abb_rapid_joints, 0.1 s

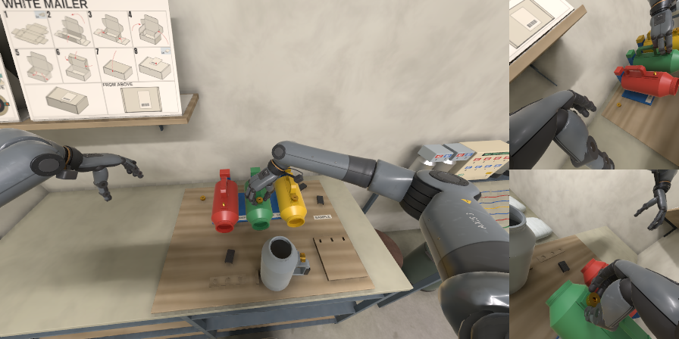R joints 64 51 -67 92 109 -62 -57, 557 -66 194, 0 -1 -100, -18 98 -1, 25, tips 15 27 122, 26 69 124, 6 69 123, -13 40 62. L joints 5 86 0 118 86 -60 5, 539 364 337, 0 1 -100, -91 42 0, 87, tips 17 5 123, 28 -98 125, 6 -99 125, -17 -99 121. Torso joints 781. Base. Head -5 41. Camera 134 -8 724, 75 -6 -66, -9 -100 0
T_ROB_R: MoveAbsJ [63.7,50.7,-66.7,91.9,109.2,-61.9,-56.9], vmax, fine, tool0;
T_ROB_R: g_MoveTo 25.2;
T_ROB_R: Set_thumb [15.2,27.0,122.3];
T_ROB_R: Set_index [25.5,68.8,123.9];
T_ROB_R: Set_middle [5.6,68.8,123.4];
T_ROB_R: Set_ring [-13.2,40.3,61.9];
T_ROB_L: MoveAbsJ [5.3,86.3,0.5,118.0,85.8,-59.7,5.2], vmax, fine, tool0;
T_ROB_L: g_MoveTo 87.1;
T_ROB_L: Set_thumb [17.0,5.2,123.3];
T_ROB_L: Set_index [28.3,-98.4,125.0];
T_ROB_L: Set_middle [5.6,-98.5,125.0];
T_ROB_L: Set_ring [-17.3,-99.0,121.4];
Set_torso [781.1];
Set_base [0.0,0.0,0.0];
Set_head [-4.9,41.3];

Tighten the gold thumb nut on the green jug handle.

T_ROB_R: MoveAbsJ [67.2,40.0,-64.8,76.4,113.9,-82.2,-83.8], vmax, fine, tool0;
T_ROB_R: g_MoveTo 25.7;
T_ROB_R: Set_thumb [16.7,26.0,123.4];
T_ROB_R: Set_index [25.2,68.2,124.0];
T_ROB_R: Set_middle [5.6,68.0,124.5];
T_ROB_R: Set_ring [-13.2,40.3,65.4];
T_ROB_L: MoveAbsJ [5.3,86.2,0.5,117.8,86.0,-59.7,5.0], vmax, fine, tool0;
T_ROB_L: g_MoveTo 87.3;
T_ROB_L: Set_thumb [17.3,6.1,123.9];
T_ROB_L: Set_index [28.4,-98.9,124.9];
T_ROB_L: Set_middle [5.6,-98.3,125.0];
T_ROB_L: Set_ring [-17.0,-99.2,121.3];
Set_head [-4.8,41.3];
